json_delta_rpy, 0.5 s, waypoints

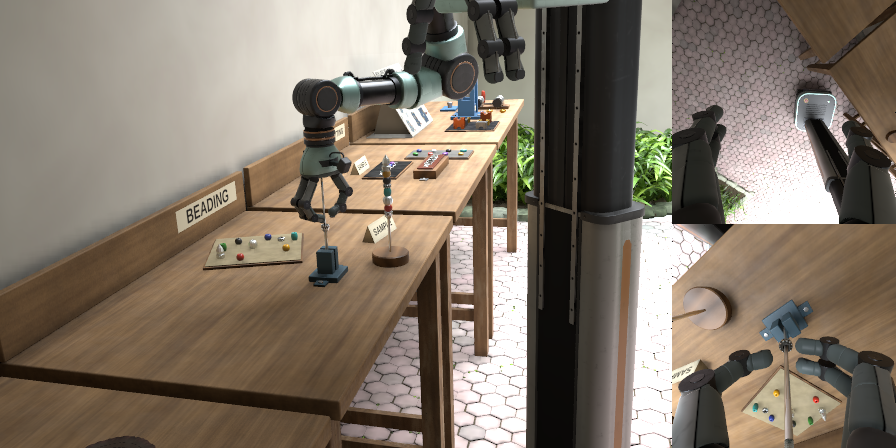R 268 -284 117, 0 0 -100, 97 25 0, 22, tips 0 -20 129, 12 19 131, -12 19 131. L 411 362 448, 0 0 -100, 0 -100 0, 126, tips 0 75 145, 12 -74 147, -12 -74 147. Base. Camera 819 946 501, -41 -87 -28, -90 44 -7

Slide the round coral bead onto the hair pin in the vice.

{"right": {"position": {"x": 60.6, "y": -115.5, "z": 8.1}, "thumb": {"thumb_x": 0.0, "thumb_y": -0.3, "thumb_z": 0.0}, "index": {"index_x": 0.0, "index_y": -0.2, "index_z": 0.0}, "middle": {"middle_x": 0.0, "middle_y": 0.4, "middle_z": -0.1}}, "left": {"position": {"x": 0.1, "y": -1.1, "z": 0.3}}}
